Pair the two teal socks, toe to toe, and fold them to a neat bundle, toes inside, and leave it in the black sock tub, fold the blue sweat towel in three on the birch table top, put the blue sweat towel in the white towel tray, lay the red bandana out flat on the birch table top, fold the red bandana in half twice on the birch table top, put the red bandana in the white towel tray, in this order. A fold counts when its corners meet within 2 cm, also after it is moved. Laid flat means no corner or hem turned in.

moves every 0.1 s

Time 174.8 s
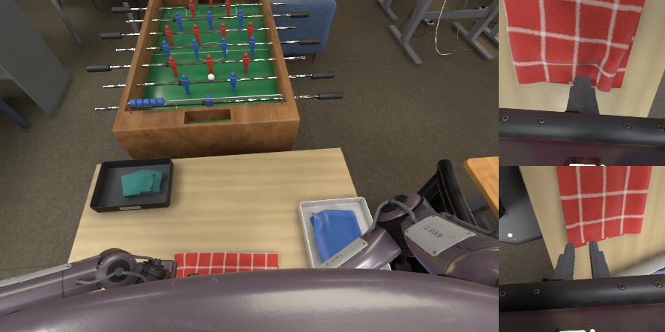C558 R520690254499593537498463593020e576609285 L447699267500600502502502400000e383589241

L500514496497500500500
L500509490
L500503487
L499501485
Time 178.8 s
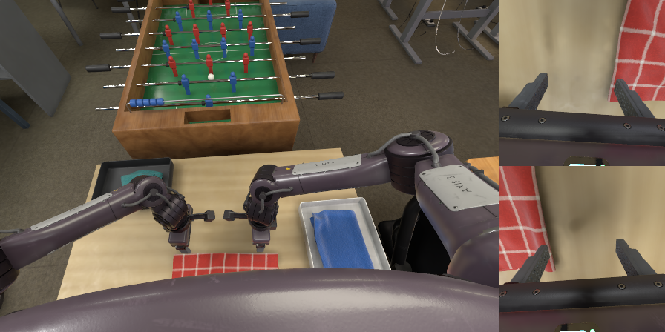C558 R510694305500600500497500600092e574587305 L454694303500600500502500400091e397599261

hold
R501499499 B496500500
B484500500
B469500501
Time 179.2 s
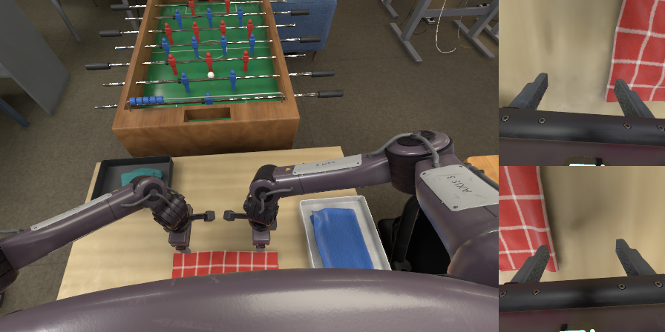C559 R510694303500600500498501600092e575586303 L454694302500600500502500400091e397598260

B456501501
B449501501
B448501500
B454500501
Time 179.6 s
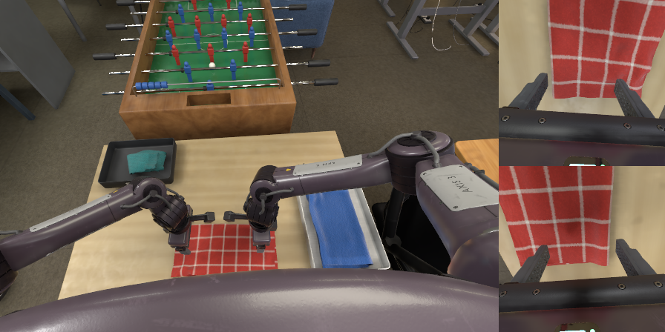C558 R510693306500600501497499600092e574587309 L454693304500600501502501400091e396599265

B466500501
B482500500
hold
hold
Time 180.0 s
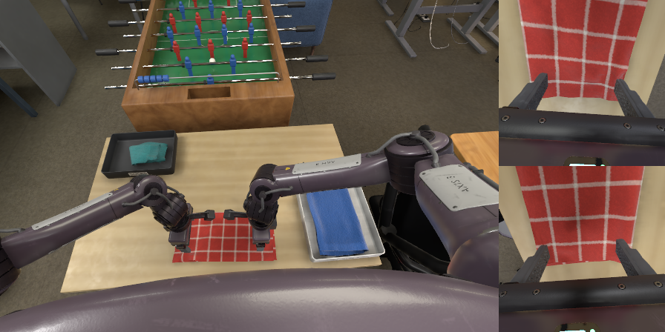C558 R510694306500600500497500600092e574587306 L454694305500600500502500400091e397599263

hold
hold
hold
hold
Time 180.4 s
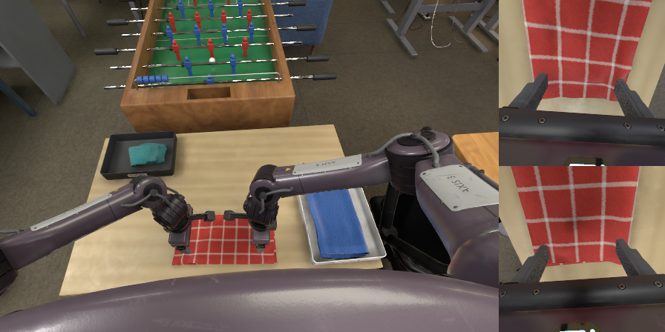C558 R510694305500600500497500600092e574587305 L454694303500600500502500400091e397598261

hold
hold
hold
hold
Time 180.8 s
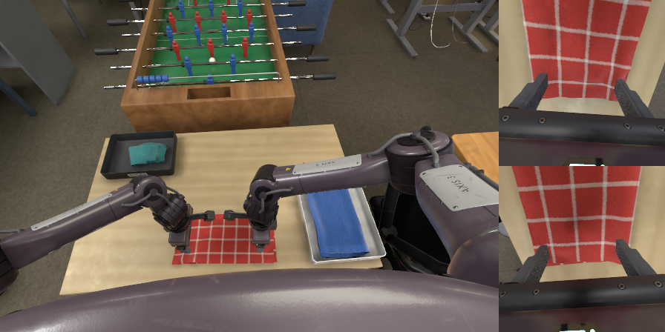C558 R510694305500600500497500600092e574587304 L454694303500600500502500400091e397598261

R500505498 L500505498
R500512498 L500512498
R500519498 L500519499
R500522499 L500522500
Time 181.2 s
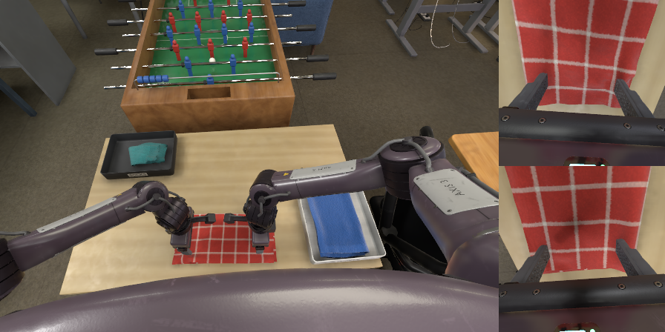C558 R510700305501600500497500600092e573589304 L454700303500600500502500400091e398600261

R501518499 L500518500
R501511499500499501500 L501511499500499500500
R500505504500496501500 L503505495500495500500
R501503510500491500500 L505503490500490500500
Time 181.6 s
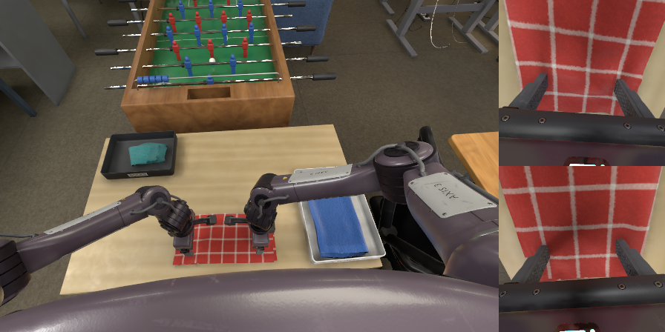C558 R509704307500600500493500600092e571591303 L454704303500600500508500400091e400602261

R501503519500483500500 L507503483500483500500
R500503527500476500500 L509503480500477500500
R498503533500473500500e479487511 L512503481500474500500
R496503537500473500500 L514503485500472500500
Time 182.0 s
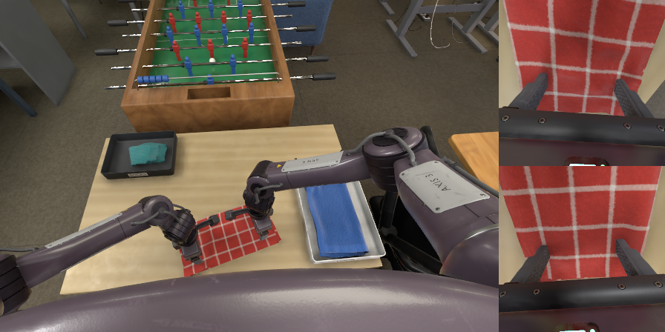C558 R508704319500600500459500591092e565587307 L458704297500600500541500409091e400605256

R493503539500473500500 L517503489500472500500
R491504538500472500500 L519503492500472500500
R489504535500472500500 L522503492500472500500
R487504531500472500500 L524503492500472500500
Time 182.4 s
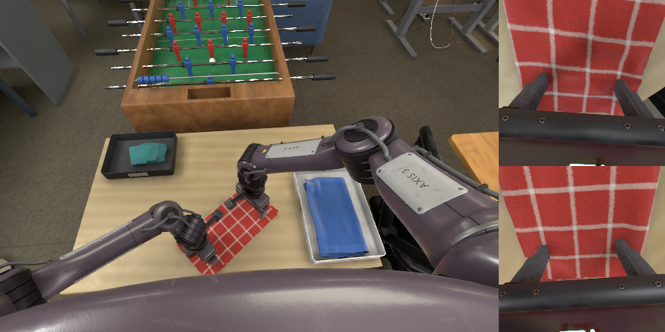C558 R503704335500600499425500567091e553583309 L467704294500600500574500433091e405610252

R485504524500472500500 L526503490500472500500
R483503518501472500500 L528503488500472500500e520514491
R481503510501472500500e471510488 L530503486500472500500
R480503503500472500500e474513485 L532503483500472500500
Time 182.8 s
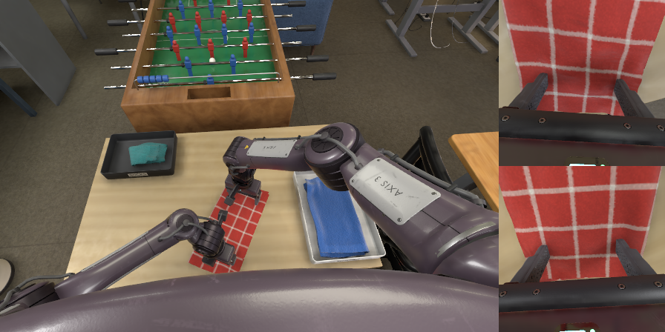C558 R496704341500600500405500531092e540584306 L479704289500600501595500469091e413616247

R481503493500473500500e480510487 L533503480499472500500
R482503487500473500500e484508490 L532503479500473500500
R486503485500478500500e489505493 L526503482500479500500
R490502487500485500500e493504495 L518502487500485500500
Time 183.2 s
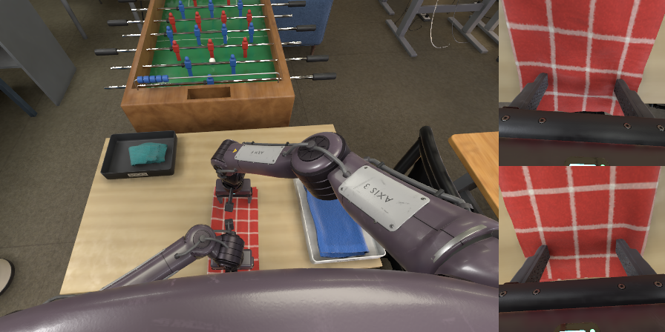C558 R488704338500600501400500496092e534586303 L491704282500600500600500504091e422621240

R495496492499492500500e500501500 L510496492500492500500
R499489495499498500493 L503488496500498500493
R505479494501503500500 L498479498501503500500
R509473486503508501490 L494474497503508501490
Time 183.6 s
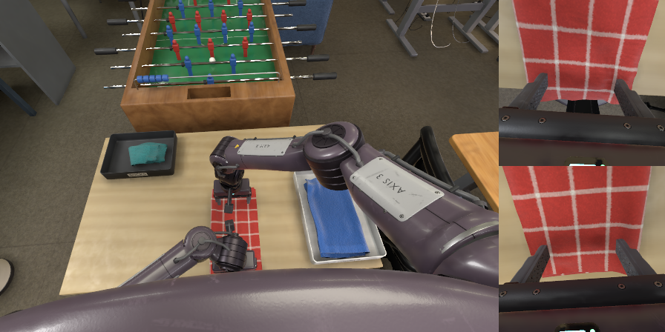C558 R489698334500600501400500496092e539584305 L492697280500600501600500504084e424621235

R517478474506516501500e549497511 L488479493506516502500
R523486464508523502500e554507502 L482486491508523502494
R526491459509527503494 L478491490509527503500
R527493458510529504488 L478494489510529505494
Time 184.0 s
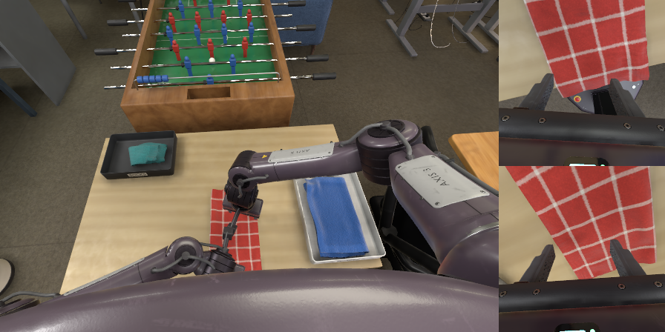C558 R498692320499599514405495530070e561584308 L483691276499599514595506469070e408614241

R526494457510528506500 L478495489510528506500
R525495457509527507494 L480495489509527506494e472466536
R519497457509527508500 L487497488508527507500e486472534
R512499456509527508494 L493499488509527508493e501478541
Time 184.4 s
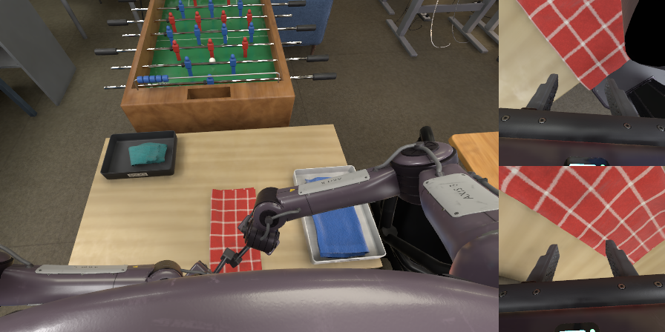C558 R508690301497596529427478564058e578590302 L476690272498596529573521435057e396600258

R506501455509528510500 L499501489509527510500e519485552
R502503453510529512494 L502503489510529512495e537490556
R500503451510529513500 L505503490510529514500e548495549
R499502450510528514500 L504503489510528516500e550499536
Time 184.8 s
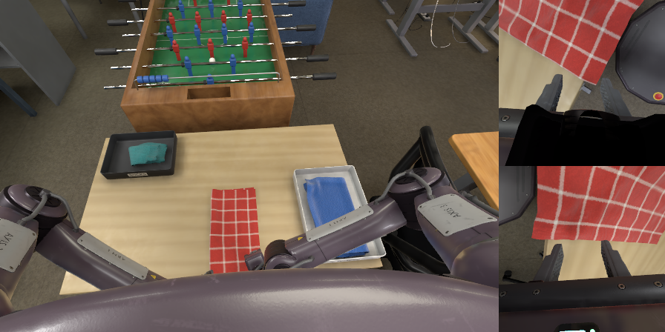C558 R508691280496590544467457584052e579599294 L477690269496589545534543416051e410594281

R499501457509524513500 L505503491509524514500e541504520
R499501468507518510500 L504502493506518511500
R499501481504510506500 L502501495503510506500
R500501493501504503500 L500501497501504502500
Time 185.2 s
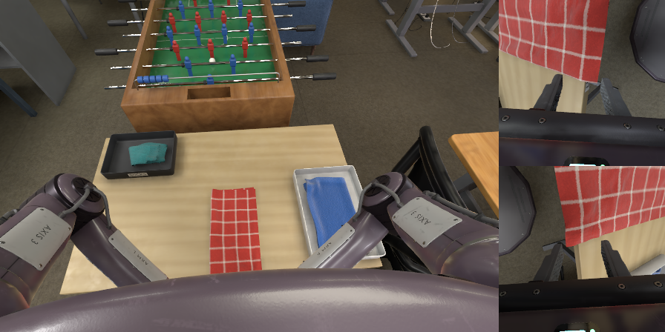C558 R508691269496585553493447584052e569603294 L478691267496585553507553415051e424596288

L500500499
R500500500
hold
hold
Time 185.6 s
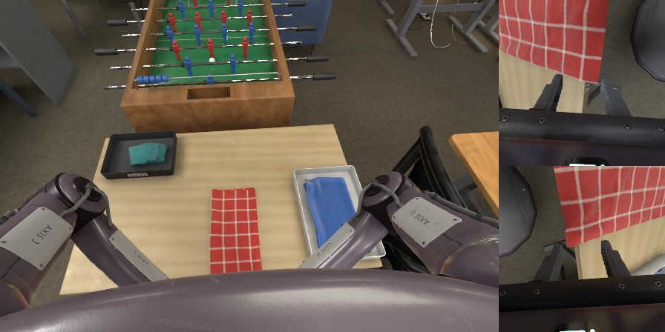C558 R508691269495585553493447585052e568603293 L478691266496585553507553415051e424596288

hold
hold
Le501504497
hold
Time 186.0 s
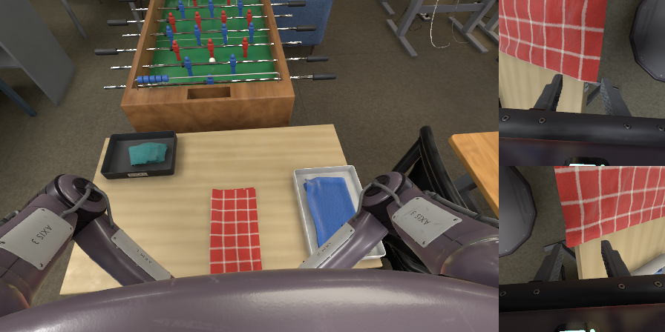C558 R508691269495585553493447585052e568603294 L479691266496585553507553415051e425596287

L500499500e503506496
Le504506495
Le505506495
Le506506496
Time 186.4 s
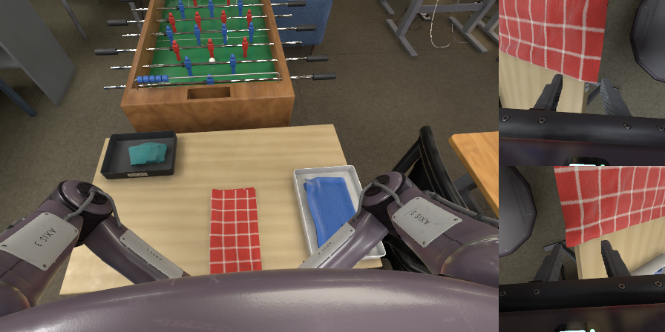C558 R508691269495585553493447585052e568603294 L478691266496585553507553415051e427599286

Le507506496
Le509506496
Le510506496
Le510506495
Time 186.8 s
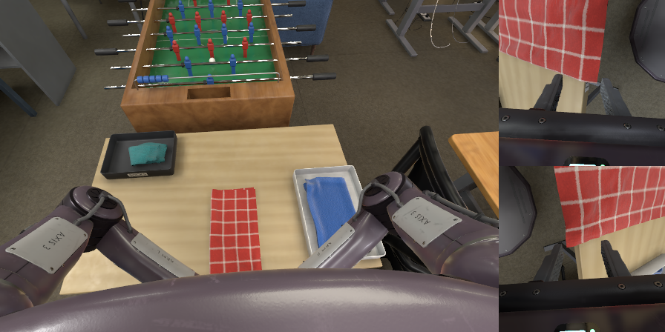C558 R508691269495585553493447585052e568603294 L478691266496585552507553415051e431602285

Le511506496
Le510505497
hold
hold
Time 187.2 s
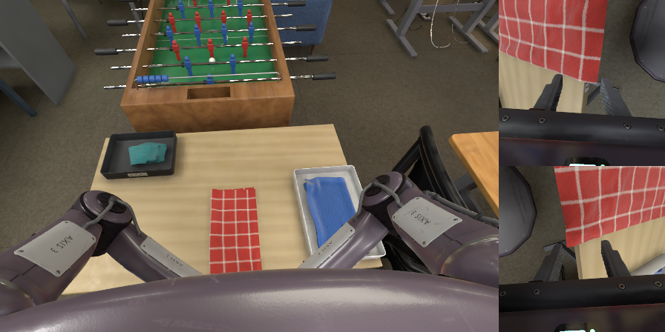C558 R508691269495585553493447585052e568603294 L478691266496585553507553415051e434604284

hold
R499504501503500500509 L500504501503499502509
R499509503506500500511 L499509503506499504510
R497516505508500500500 L498516504508499505500e505510488
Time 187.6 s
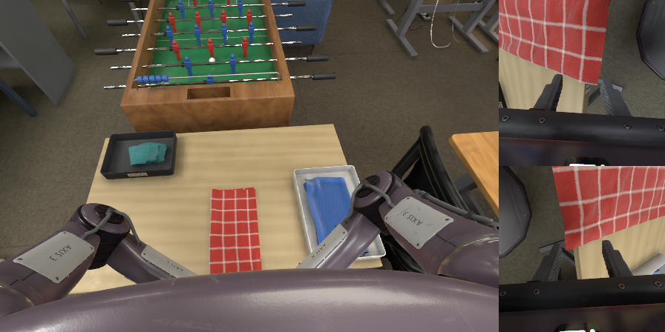C558 R508694270495582558493442581061e564604294 L478694267492582557506558419051e433608279

R496522506509500501500 L499522506509499505500e515506495
R497525506507500501500 L500525506507499504500e523502502
R499525507 L500525506e529496508
R500520510501500500500 L499519512e527491513
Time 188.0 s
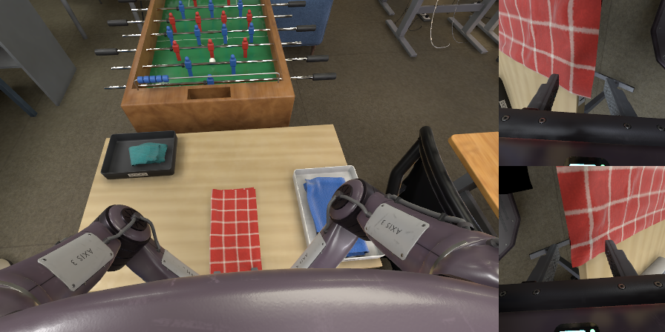C558 R507705274495576564494436576063e554606292 L478705271487576564504565424061e442609279

R500512514 L499510516
R499501512 L499501512
R499492507499500500460 L499493506500500500460
R499484502500499500460 L500484502500500500460
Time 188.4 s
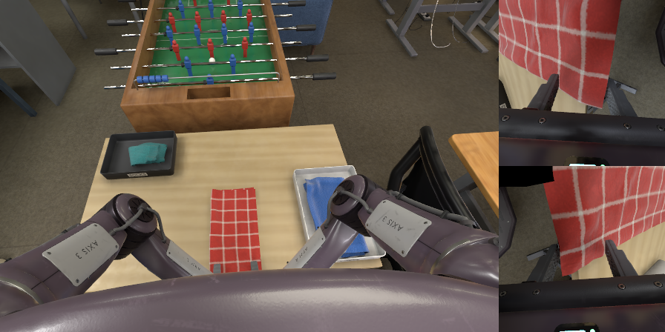C558 R506705278494577564493436576063e554605293 L477705275487576564504564424061e445606283

R500480500500500500460 L500480499500500500460
R500484498500500500500 L500484498
R501490498501500500460 L500489497501500500460
R501493497501500500466 L500492497501500500467
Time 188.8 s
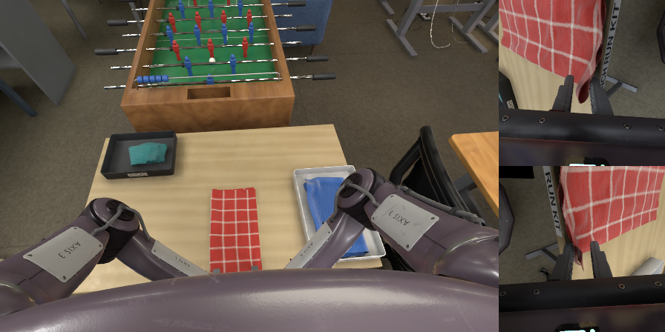C558 R506699278494576564493435576023e557603295 L477698275487576563504564424021e437607281

R500494496 L500494496
R500494495 L501494495
R500494495 L501494495
R500496496
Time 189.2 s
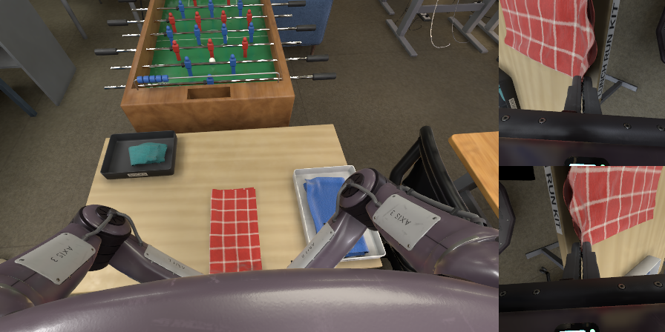C558 R506696276494576564493435576002e558603295 L477696273487576564504564424002e433608279

R500498498 L500498498
R501499499
hold
L501499499
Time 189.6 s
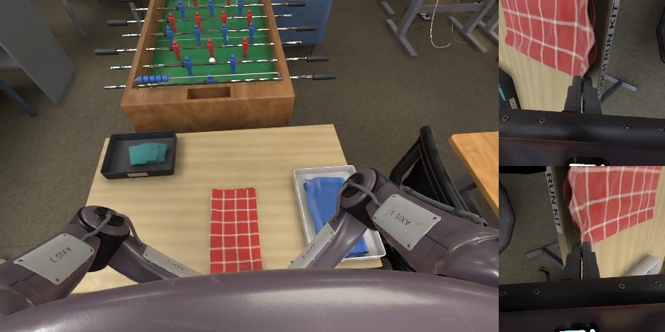C558 R507696276494576564493435576002e558603295 L477696273487576564504565424002e433608278

hold
hold
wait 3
R499499499 L499500499
hold
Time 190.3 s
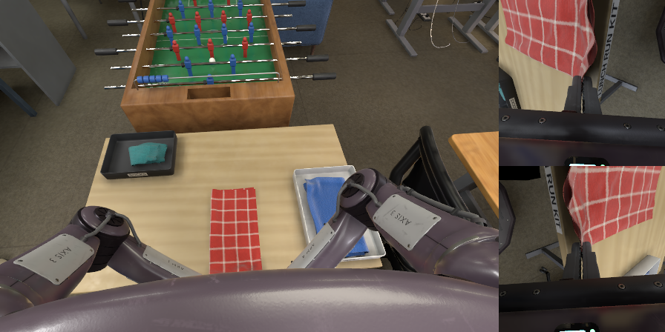C558 R506696276494576564493435576002e558603295 L477696273487576564504565424002e433608278

hold
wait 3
Re499502498
hold
Re498503496
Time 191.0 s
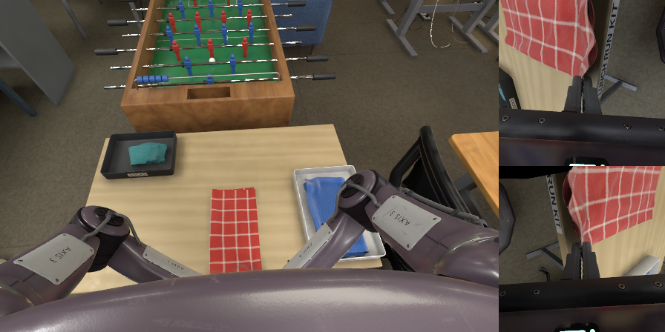C558 R506696276494576564493435576002e558603295 L477696273487576564504565424002e433608278

L500499500
R499497502497500499500 L500497503497500500500
R500494506494500499500e511495504 L500494506494500499500
R500490512490500499500 L500489512490500498500e494474526
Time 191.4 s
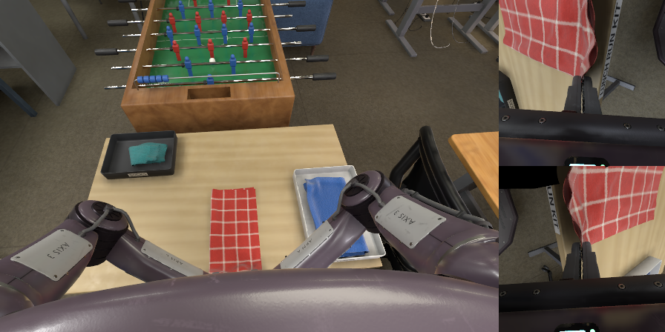C558 R506695277495579561493439579002e560603295 L477695275488579560505561421002e432606281

R499486517485500499500 L500485518486500498500
R499483521483500499500 L499483521483500497500
R499481521483500499500 L499482520482500497500e486447533
R499481520483500499500e527501490 L499481519481500498500e472458516
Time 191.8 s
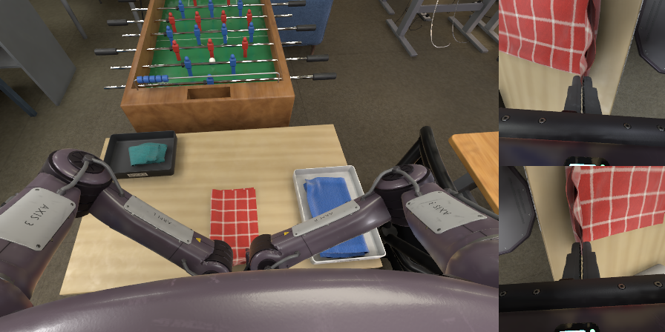C558 R505688285497592540492460591002e575600295 L476688283492591540507541409002e428586295

R499481520483500499500e513499496 L499481519482500497500
R498482521482500498500e502492506 L499481520482500496500
R499483522482500498500e495482517 L499482521482500496500
R499482522482500498500e491473525 L499482522482500497500
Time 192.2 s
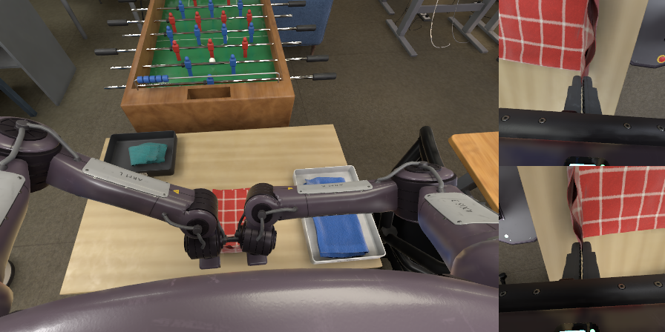C558 R505680295499599514491486599002e578596297 L476680293496599514508514401002e416571298

R499482522483500498500e489469526 L499483522483499498500
R498485527485500499500e487466525 L498485528485499498500
R497490534488500499500e484465523 L497490535488500498500
R497494543491500499500e480469519 L497494543492500499500
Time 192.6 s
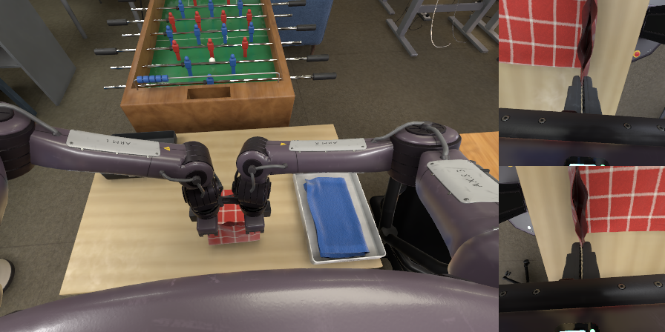C558 R504674308501600491491509599002e572582308 L475673306500600491508491401002e414565298

R496497548494500500500e478479513 L497498547495500499500
R497499540497500500500 L497499540497500500500
R498500527498500500500 L498499527498500500500
R499499513 L499499513
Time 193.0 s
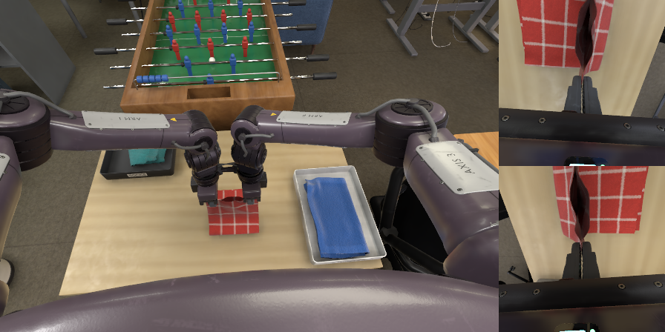C559 R503673325501599484491516598002e564575311 L474673322501599485508485402002e420563300

hold
hold
hold
R501500499
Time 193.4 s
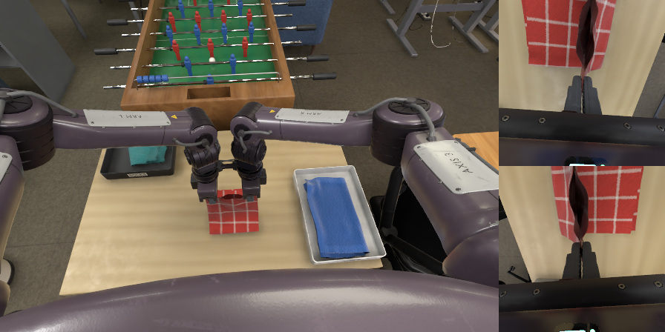C558 R502673326501599485491515598002e564575311 L474673324501599485508485401002e421563301

hold
R501500499
hold
hold
hold
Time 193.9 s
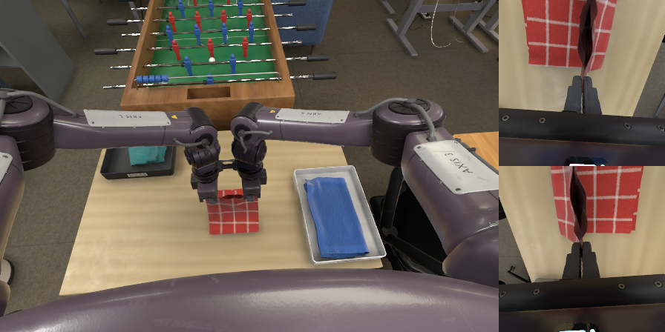C558 R503673326501599485491515598002e564575311 L474673324501599485508485401002e421563301

hold
hold
L501499499e498514496
Le495524492
Le495525491
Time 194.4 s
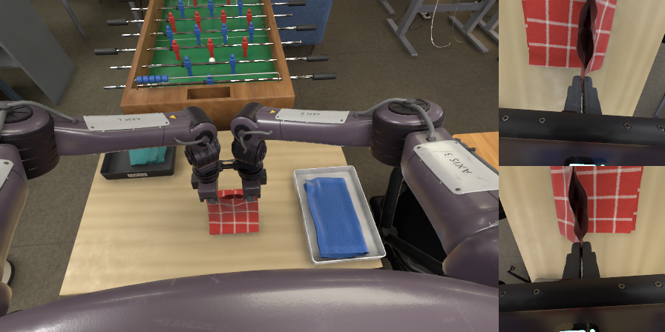C558 R503673326501599485491515598002e564575311 L474673324501599485508485401002e419569299

Le497524491
Le499524491
Le501523491
R501500499 Le503523491
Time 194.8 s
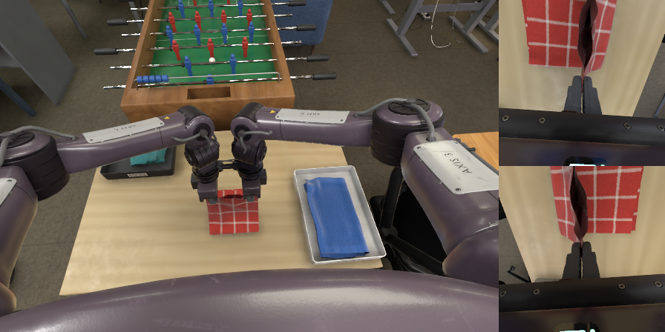C558 R503673326501599485491515598002e564575311 L474673324501599485508485401002e417579295

L500500499e503522490
R501504501 L500504501e506514495
R500510505 L500511505499500500500e510502503
R500521512499500500500 L501521512e517495510
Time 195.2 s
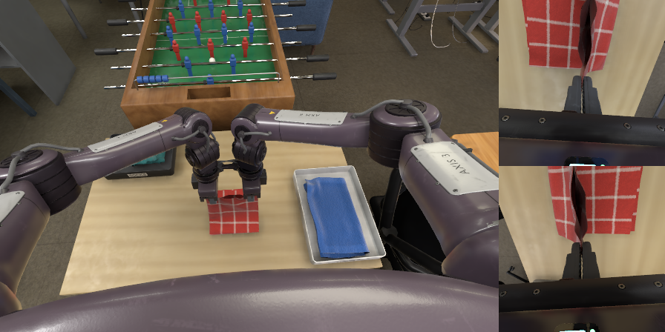C558 R503676328501599485491516598002e563576311 L474676325501599484508484402002e419585293

R500532519 L500531519e526494513
R499536522 L499536522500500500500e534501510
R500537520499500500500 L499536522500500500500
R500531516e453511486 L499530517
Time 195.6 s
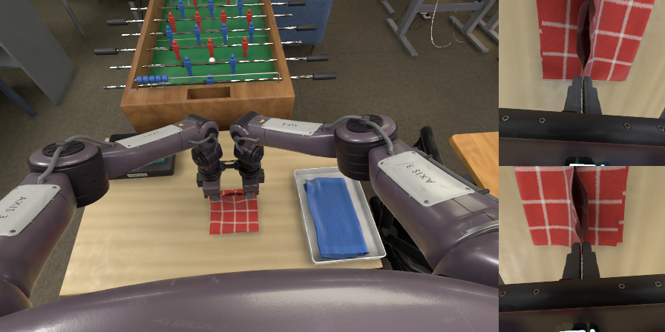C559 R502691336502598482491518598002e548583307 L473691334501598483508483402002e433585296

R500520511 L499519512
R501513508 L499513507
R502512505e459515475 L499512506500500500500
R499507507501501500500e469511479 L499511504
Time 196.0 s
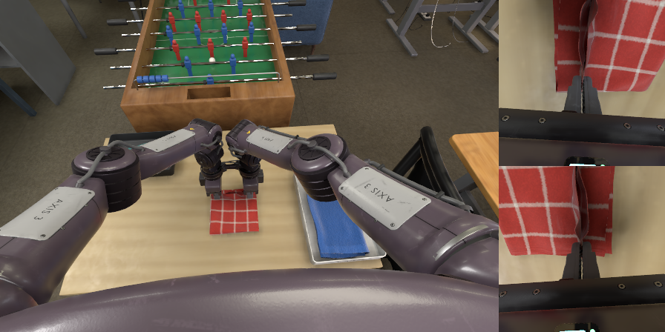C558 R502700341502598482491518598002e531588300 L473699340501598483508483402002e446588296

R498502507e486505490 L499506503
R502501501 L500500502
hold
R503499497
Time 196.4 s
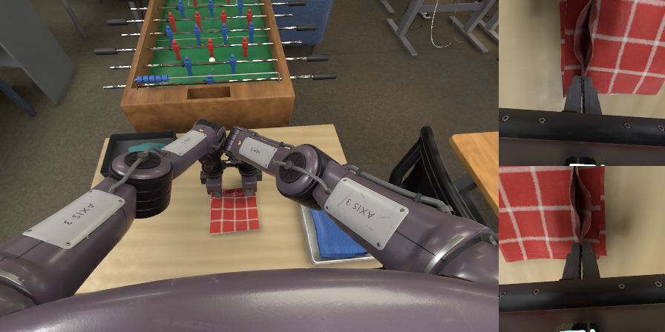C558 R501701344501598483492517598002e527589297 L473701342501599483508483402002e457589294

hold
hold
hold
hold
